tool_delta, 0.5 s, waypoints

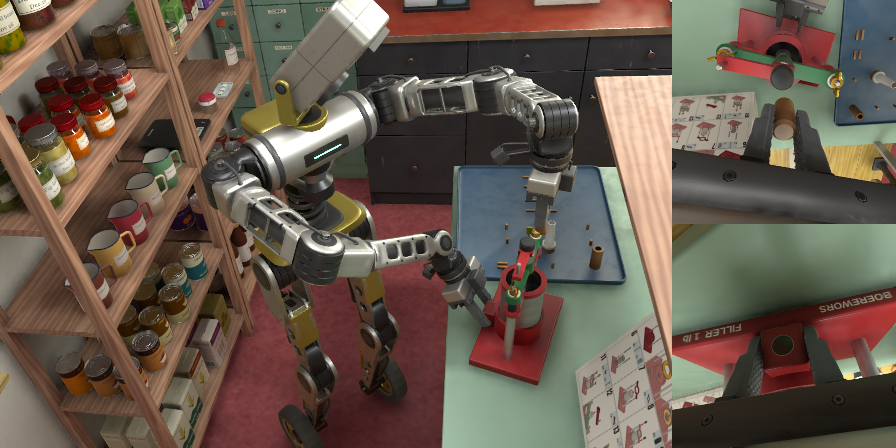R 210 1113 940, 52 82 -25, 44 0 90, 39. L 292 810 907, 0 100 0, 44 0 90, 20. Base. Camera 2031, -7 65 75, 99 11 0

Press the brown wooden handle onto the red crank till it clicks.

R500500500500500500488 L519425487500500501490
